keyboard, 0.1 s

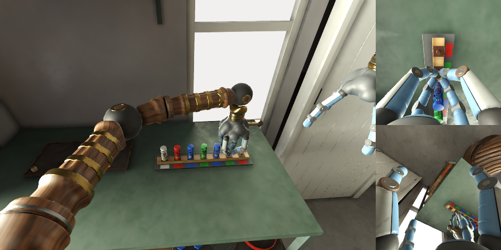R 495 349 456, 0 100 0, -99 0 10, 195, tips 0 -110 179, 109 0 179, 0 109 179, -109 0 179. L 191 594 591, 0 100 0, 76 0 -66, 13, tips 0 17 178, 15 0 178, 1 -15 179, -17 1 178. Base. Camera 661, 0 61 79, 100 0 0

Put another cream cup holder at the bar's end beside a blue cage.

L> a1 f2 w1 x13
